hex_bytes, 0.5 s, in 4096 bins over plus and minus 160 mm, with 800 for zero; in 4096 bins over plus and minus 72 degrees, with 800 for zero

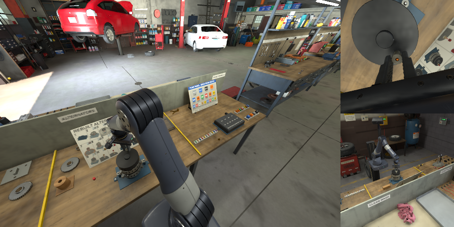R -270 615 411, 0 100 0, -99 0 16, 21. Base. Camera 821, 0 63 78, 100 0 0

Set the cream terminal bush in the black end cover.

7F48088A0800800800FFF800800800
